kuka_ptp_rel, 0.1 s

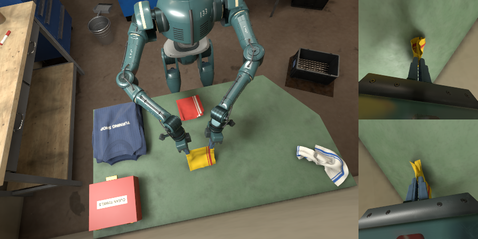R joints 77 26 -85 65 72 -59 -50, 660 -135 922, 41 18 -89, -91 1 -42, 4. L joints 87 4 -104 52 84 -53 -41, 656 -9 925, 40 -20 -90, 91 -1 41, 4. Torso joints 425. Base. Camera 871 -137 1843, -39 -1 -92, 18 98 -8

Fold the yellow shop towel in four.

R: PTP_REL {A1 -0.72, A2 1.21, A3 -0.35, A4 2.60, A5 -0.79, A6 -0.24, A7 1.70}
R: GRIP(6.1)
L: PTP_REL {A1 -0.32, A2 1.05, A3 -0.24, A4 2.73, A5 -0.66, A6 -0.18, A7 1.93}
L: GRIP(6.1)
